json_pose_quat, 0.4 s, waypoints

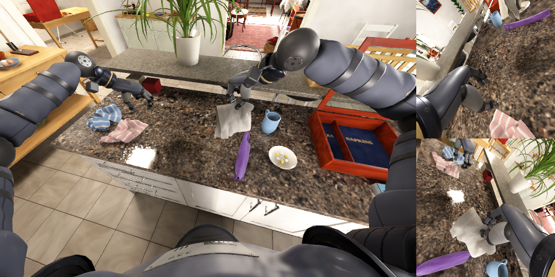R 497 -140 246, 2 1 -100, 83 56 3, 0, tips 16 40 123, 24 55 125, 6 55 124, -10 43 56, -22 42 51. L 626 230 159, 0 -2 -100, -32 95 -2, 44, tips 15 -17 124, 23 -76 125, 6 -77 125, -10 -40 66, -22 -39 59. Base. Head -6 52. Camera 125 -7 547, 62 -6 -78, -10 -100 0
{"right": {"position": [0.497, -0.140, 0.246], "rotation": [0.007, 0.470, 0.883, 0.011], "gripper": 0.000, "thumb": [0.016, 0.040, 0.123], "index": [0.024, 0.055, 0.125], "middle": [0.006, 0.055, 0.124], "ring": [-0.010, 0.043, 0.056], "little": [-0.022, 0.042, 0.051]}, "left": {"position": [0.626, 0.230, 0.159], "rotation": [0.001, -0.164, 0.986, -0.011], "gripper": 0.044, "thumb": [0.015, -0.017, 0.124], "index": [0.023, -0.076, 0.125], "middle": [0.006, -0.077, 0.125], "ring": [-0.010, -0.040, 0.066], "little": [-0.022, -0.039, 0.059]}, "base": [0.000, 0.000, 0.000], "head": [-0.099, 0.902]}

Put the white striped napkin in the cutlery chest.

{"right": {"position": [0.438, -0.281, 0.250], "rotation": [0.008, 0.605, 0.796, 0.006], "thumb": [0.017, 0.053, 0.118], "index": [0.022, 0.048, 0.122], "middle": [0.006, 0.050, 0.122], "ring": [-0.010, 0.043, 0.055]}, "left": {"position": [0.627, 0.230, 0.160], "middle": [0.006, -0.076, 0.125], "little": [-0.021, -0.039, 0.059]}}
